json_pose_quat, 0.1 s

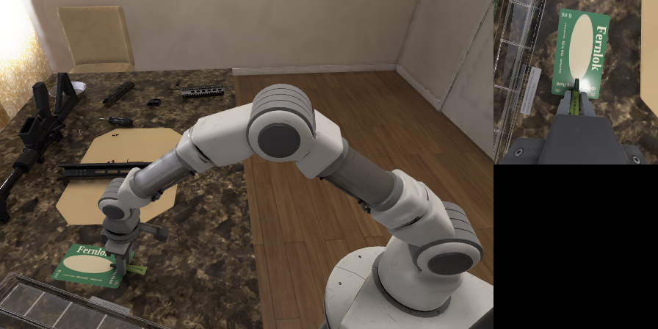R 550 346 926, 19 13 -97, 56 -83 0, 18. Camera 68 470 1594, 49 -58 -65, -77 -64 0
{"arm": {"position": [0.550, 0.346, 0.926], "rotation": [0.035, -0.951, -0.288, -0.110], "gripper": 0.018}}

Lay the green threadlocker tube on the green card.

{"arm": {"position": [0.550, 0.346, 0.927], "gripper": 0.014}}
